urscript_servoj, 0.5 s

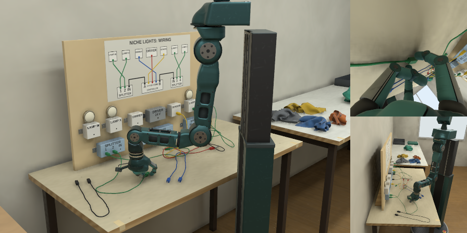R joints 0 -2 98 0 -97 107, 343 -89 8, -19 -61 -77, -23 -73 64, 35, tips 0 30 106, 21 12 152, -20 12 152. Torso joints 763. Base. Camera 151 1479 735, 4 -96 -28, -100 -4 -1
servoj([-0.0035, -0.0289, 1.7178, 0.0003, -1.6855, 1.8708])
rq_move(194)
set_thumb([0.000, 0.030, 0.106])
set_index([0.021, 0.012, 0.152])
set_middle([-0.020, 0.012, 0.152])
set_torso([0.763])
set_base([0.000, 0.000, 0.0000])

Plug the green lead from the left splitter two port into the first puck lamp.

servoj([-0.0028, -0.0292, 1.7199, 0.0017, -1.6865, 1.8711])
rq_move(243)
set_index([-0.002, -0.001, 0.140])
set_middle([0.002, -0.001, 0.141])
set_base([0.000, 0.000, -0.0001])
